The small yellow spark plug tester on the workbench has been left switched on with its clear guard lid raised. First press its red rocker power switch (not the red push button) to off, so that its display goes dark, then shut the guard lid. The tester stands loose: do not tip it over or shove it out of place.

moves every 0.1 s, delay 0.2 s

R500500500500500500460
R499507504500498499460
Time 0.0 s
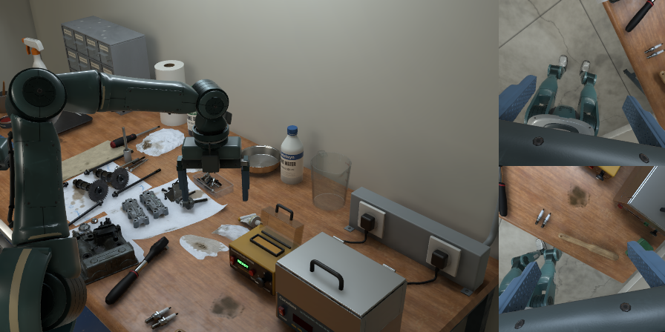C531 R482666495500600500600500496110e416595463 L372661491500600501600500496110e298620487

R499518511500494497460
R498530519500491494460
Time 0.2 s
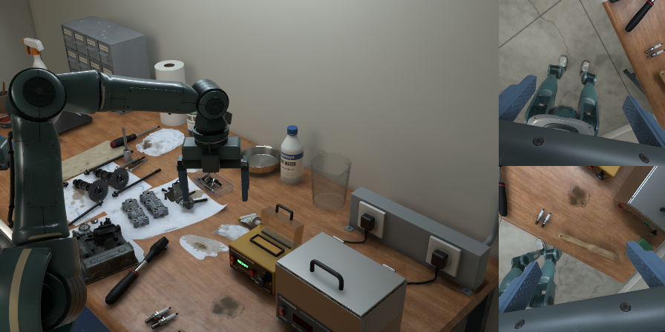C531 R482666495500600500600500496104e416595463 L372661491500600501600500496110e298620487

R497539525499488492460
R496544527499486492460e494519517
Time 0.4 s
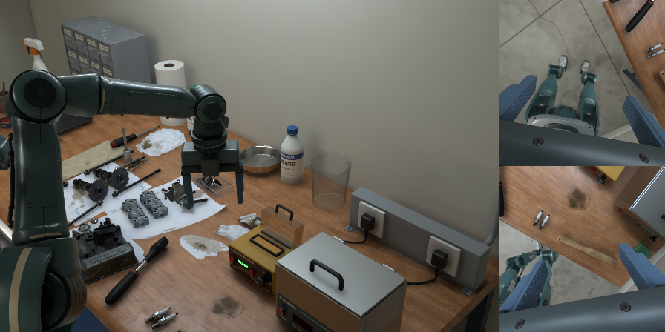C531 R482671498503600500600497501086e415596465 L372661491500600501600500496110e298620486

R497547527500486491460e496519517
R498547526500486491460e497521517
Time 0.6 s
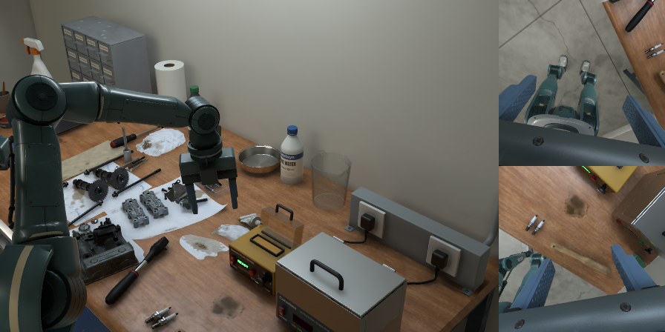C531 R481680503509600500599491511068e413600468 L372661491500600501600500496110e298620487

R497547525500486491460
R497547525500486492460
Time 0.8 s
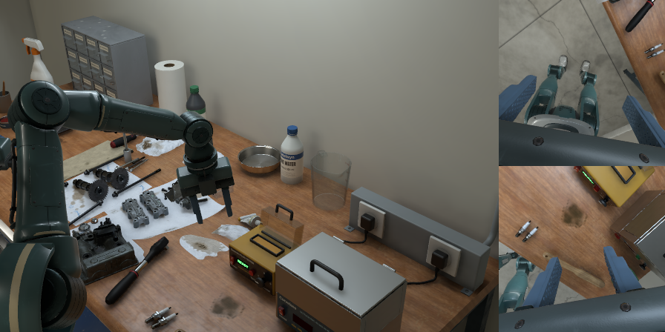C531 R480690509515599501597485521050e412604472 L372660491500600501600500496110e298620487

R497547523500486492464
R498547522500486492500
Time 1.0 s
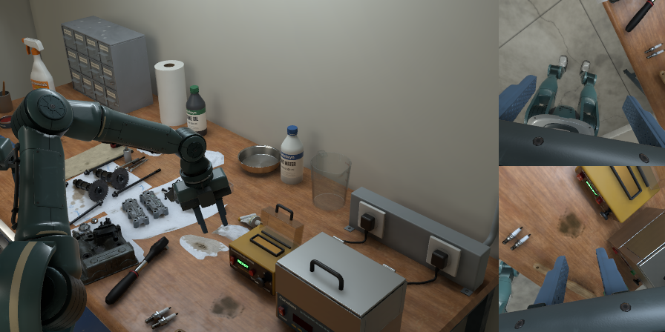C531 R479700514521598503593479531032e411609476 L372661491500600501600500496110e298620487

R497548522500486491500e500530515
R497549521500486491500e501531514
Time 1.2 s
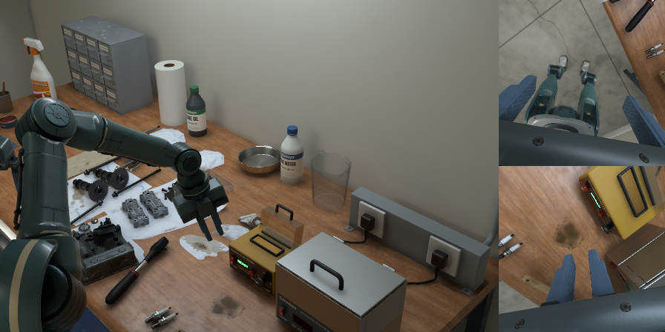C531 R479710519526596505588474540014e411615479 L372661491500600501600500496110e298620486

R498549519500487492500e502535514
R498545517500488493500e502532511
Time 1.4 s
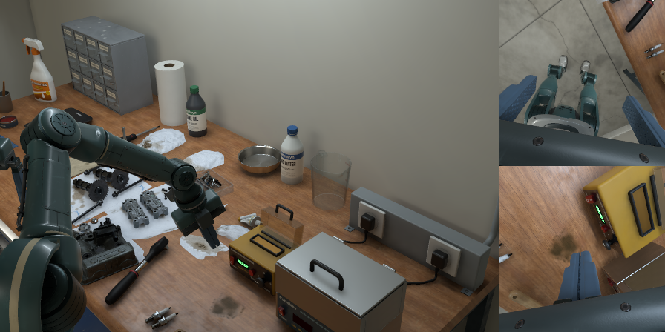C531 R478723524533594509580467551000e411625484 L372661491500600501600500496110e298620486

R499538514500489493500
R499528510500492495500
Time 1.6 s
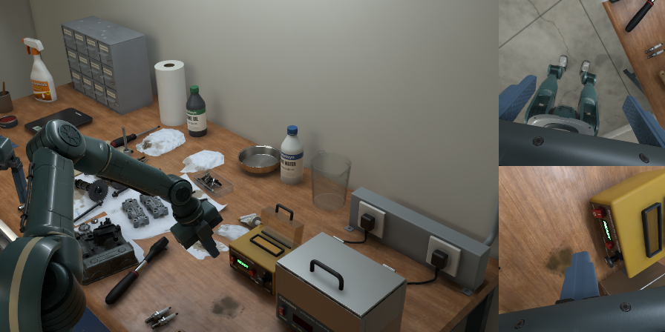C531 R477730527536593511575464556000e411629486 L372661491500600501600500496110e298620486

R499519506500495497500
R499509504
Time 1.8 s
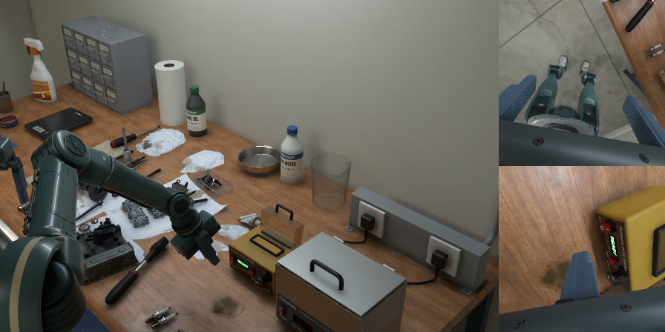C531 R477738530540591514568461562000e411636488 L372661491500600501600500496110e298620486

R500504501500499499500
hold
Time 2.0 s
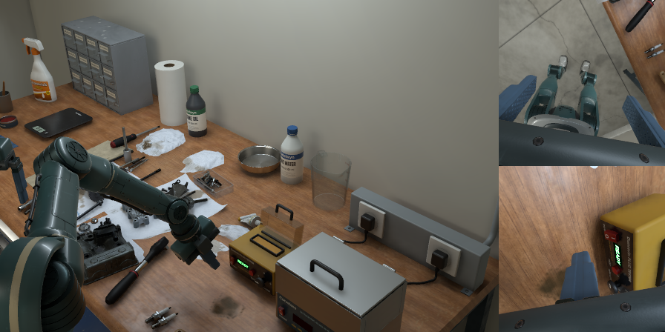C531 R477741531541590515566460563000e411639488 L372661491500600501600500496110e298620486

hold
hold
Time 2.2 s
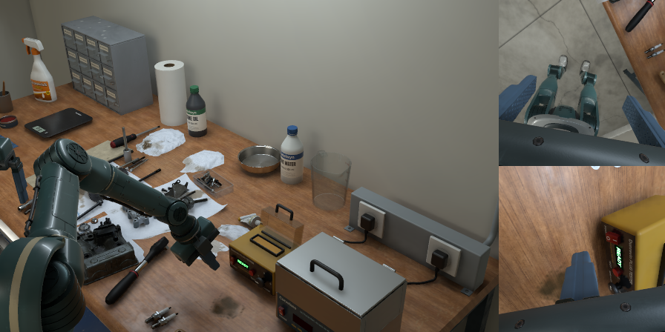C531 R477742531541590515565459564000e411640489 L372661491500600501600500496110e298620486

R505500503
R510502506
R514504508
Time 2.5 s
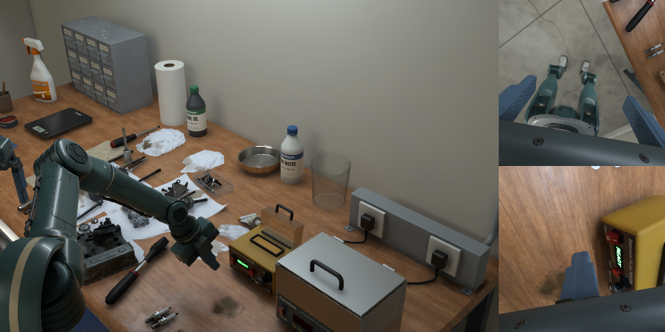C531 R477742531541590515565459564000e411641489 L372661491500600501600500496110e298620486

R515506509500500501500
R514507509
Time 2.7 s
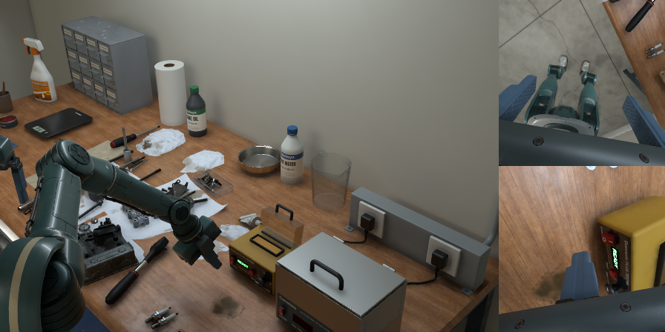C531 R479742533541590515565459564000e413643489 L372661491500600501600500496110e298620486

R511508507
R507508506
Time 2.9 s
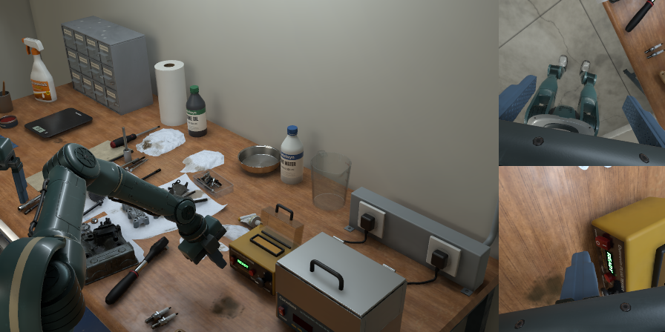C531 R482743534541590515565459564000e415644490 L372661491500600501600500496110e298620486

R506507505
R504506504
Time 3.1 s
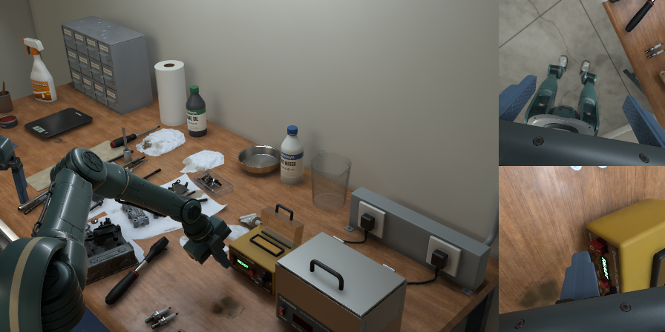C531 R484745536540590515566460564000e417647490 L372661491500600501600500496110e298620486

R504505503
R504505503e500509500
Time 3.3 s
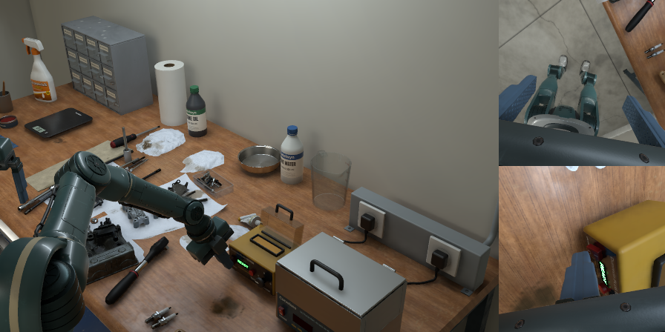C531 R485746537541590515566460564000e419649491 L372661491500600501600500496110e298620486

R502503502e499506500
R497499497e494498500
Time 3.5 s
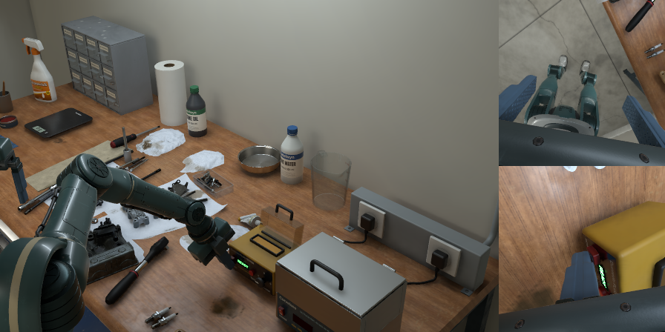C531 R486747538540590515566460564000e419650491 L372661491500600501600500496110e298620486

R492492493501500500510
R493478493501500499507
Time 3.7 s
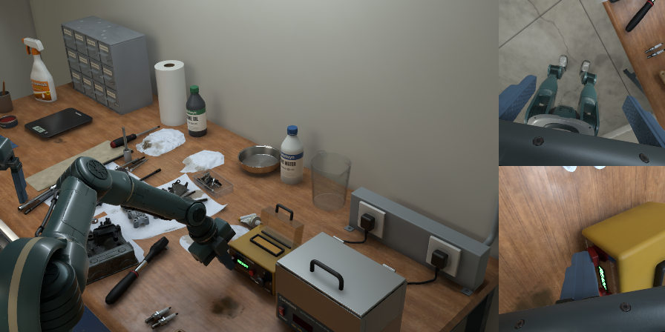C531 R486748538541590515566460564000e419652491 L372661491500600501600500496110e298620486

R497466495501500498510
R506458500500501497500
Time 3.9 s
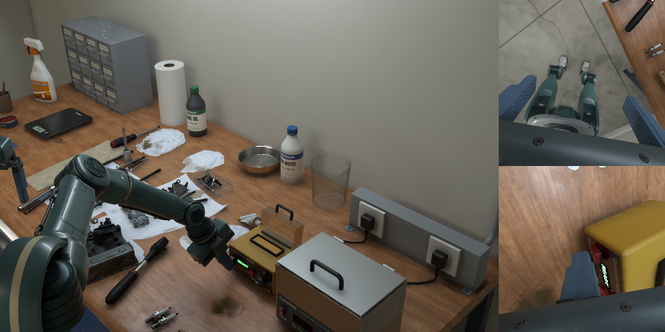C531 R485747537540590516566460564000e417649491 L372661491500600501600500496110e298620487

R513453503500501496507
R520453506501501496500
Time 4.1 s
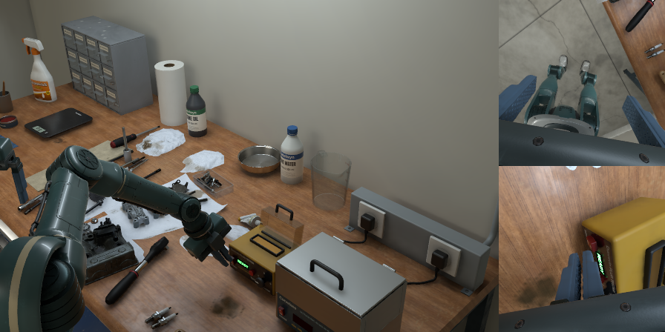C531 R484740535542589517565458563009e415644490 L372661491500600501600500496110e298620487

R526456508501501496507
R532462512501501495500
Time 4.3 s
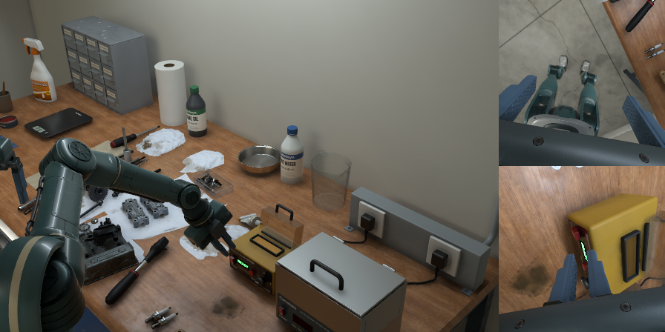C531 R487730536544588516564456563016e413639489 L372661491500600501600500496110e298620487

R537466515501501495505
R541474518502502495500
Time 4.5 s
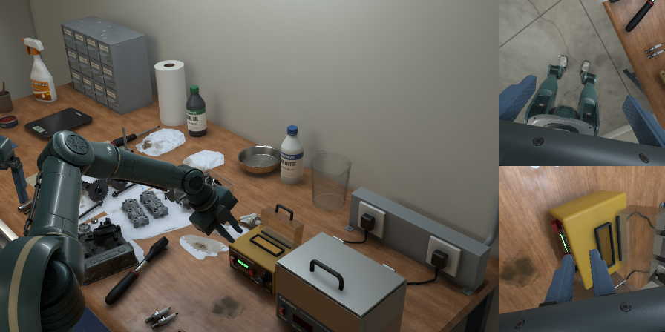C531 R491721538547587517564454562023e414636488 L372661491500600501600500496110e298620487

R542481519502501496500
R538490519501501496500
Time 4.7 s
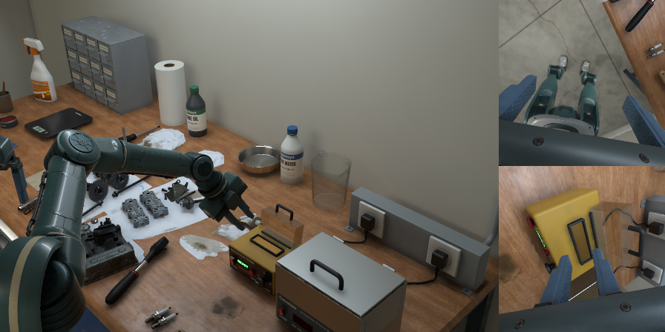C531 R499713541550585517562451561028e417636489 L372661491500600501600500496110e298620487

R531497516
R522502513501500498500
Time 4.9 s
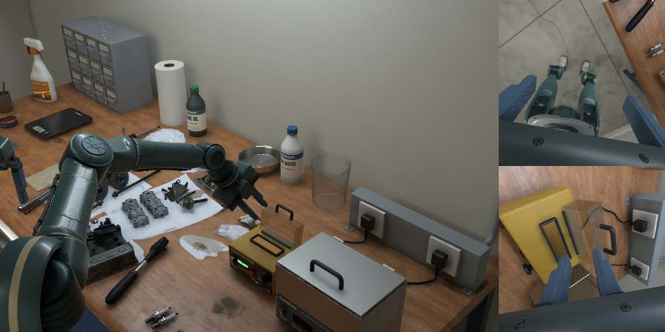C531 R508709546553583518562448559028e424639490 L372661491500600501600500496110e298620487

R514502508
R506502504501500499500
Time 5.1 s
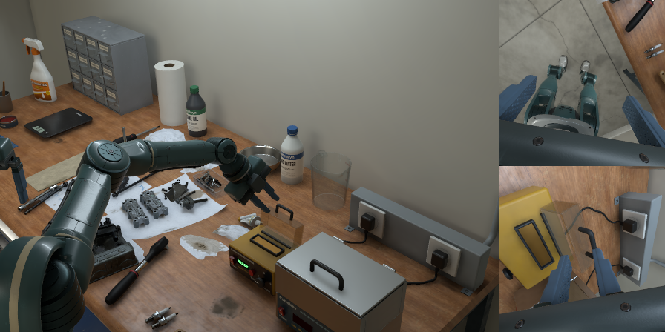C531 R514708550554582518561447559028e431643490 L372661491500600501600500496110e298620487

hold
hold
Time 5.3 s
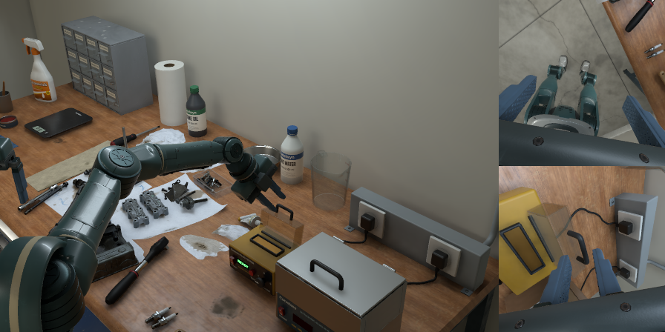C531 R518709552555581518560446559028e435646490 L372661491500600501600500496110e298620487

hold
R504504501499500501495
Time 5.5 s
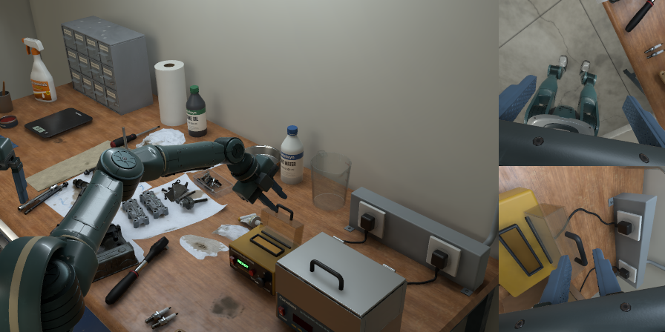C531 R518709552555581518560446558028e436647490 L372661491500600501600500496110e298620487

R508509502498500502490
R510513502498500502500
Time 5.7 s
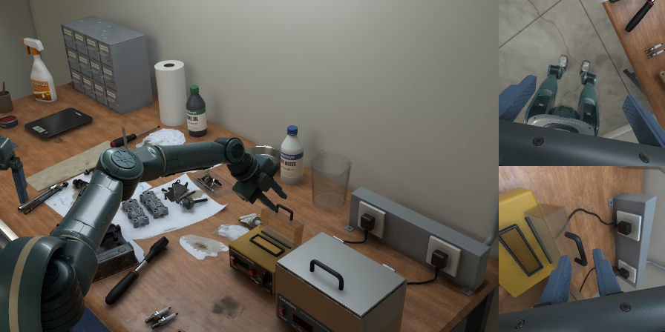C531 R518709552556581519560445558028e436647490 L372661491500600501600500496110e298620487

R508512502499500501497
R505508501
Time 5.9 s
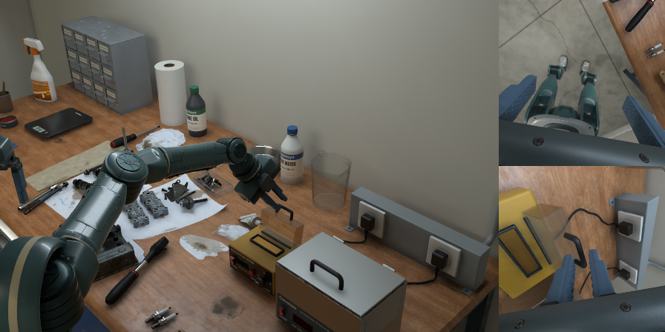C531 R520711552554582517561447559018e439649489 L372661491500600501600500496110e298620487

R503505501
hold
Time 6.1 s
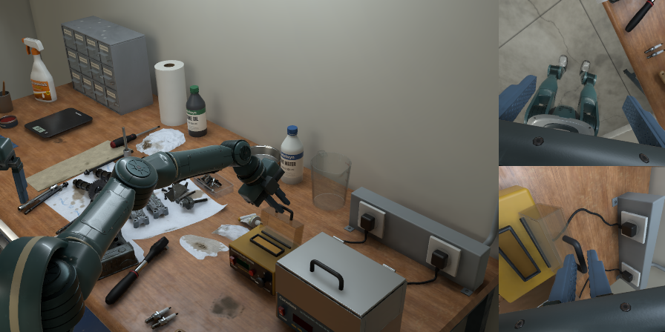C531 R521713553554583516561448560015e443652489 L372661491500600501600500496110e298620487

hold
hold
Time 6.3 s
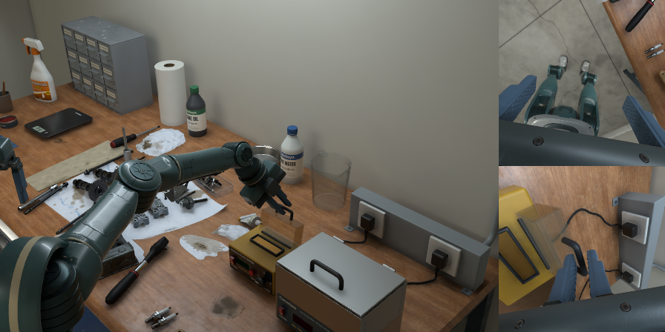C531 R522714553554583516561448560015e444653488 L372661491500600501600500496110e298620487

R500500500500500500494
R500500500
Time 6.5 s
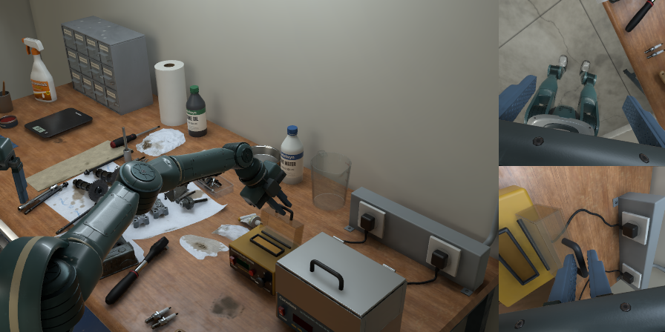C531 R522715553554583516561448560015e444653488 L372661491500600501600500496110e298620487

hold
hold
